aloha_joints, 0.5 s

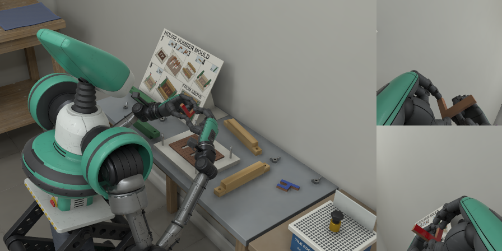R joints 6 24 -5 132 101 -32 4, 439 -44 213, 4 100 -2, 85 -2 52, 26, tips 15 27 125, 24 67 126, 6 67 126, -10 40 66, -21 39 59. L joints 10 12 -9 125 94 -37 3, 463 6 197, 2 -100 3, -87 -3 -49, 22, tips 15 -21 124, 15 -71 125, 6 -45 63, -10 -42 56, -22 -41 51. Torso joints 183. Base. Camera -400 -1175 1089, 49 68 -55, 81 -59 0
[0.175, 0.205, -0.162, 2.176, 1.633, -0.650, 0.052, 0.23, 0.015, -0.021, 0.124, 0.015, -0.071, 0.125, 0.006, -0.045, 0.063, -0.010, -0.042, 0.056, -0.022, -0.041, 0.051, 0.109, 0.420, -0.087, 2.301, 1.760, -0.565, 0.066, 0.27, 0.015, 0.027, 0.125, 0.024, 0.067, 0.126, 0.006, 0.067, 0.126, -0.010, 0.040, 0.066, -0.021, 0.039, 0.059, 0.183, 0.000, 0.000, 0.000]

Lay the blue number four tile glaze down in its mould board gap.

[0.313, 0.292, -0.152, 2.068, 1.695, -0.827, -0.078, 0.07, 0.015, -0.033, 0.122, 0.016, -0.060, 0.123, 0.006, -0.044, 0.063, -0.011, -0.042, 0.057, -0.021, -0.041, 0.051, 0.208, 0.728, 0.045, 2.243, 1.687, -0.694, 0.246, 0.27, 0.015, 0.027, 0.125, 0.024, 0.068, 0.126, 0.006, 0.067, 0.126, -0.010, 0.040, 0.066, -0.021, 0.039, 0.059, 0.182, 0.000, 0.000, 0.000]
